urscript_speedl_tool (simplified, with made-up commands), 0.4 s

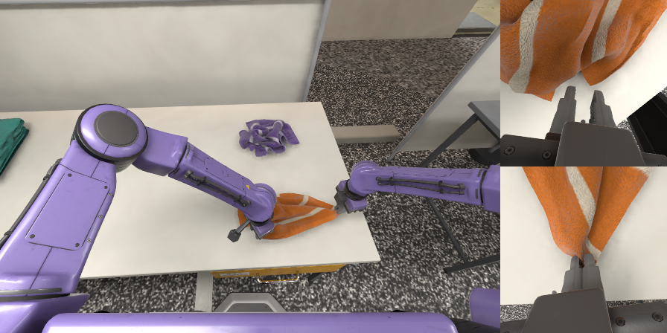R 318 710 324, 0 100 0, -20 0 98, 5. L 23 695 240, 0 100 0, 52 0 -85, 22. Base. Head 0 54. Camera 1521, 0 81 58, 100 0 0

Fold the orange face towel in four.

right: speedl(in_tool([0.000, 0.000, 0.000, 0.00, 0.00, 0.00]), a=5)
right: rq_move(238)
left: speedl(in_tool([0.018, -0.005, -0.020, -0.01, 0.00, 0.58]), a=5)
left: rq_move(179)
set_base([0.000, 0.000, 0.000])
set_head([0.00, 0.00])
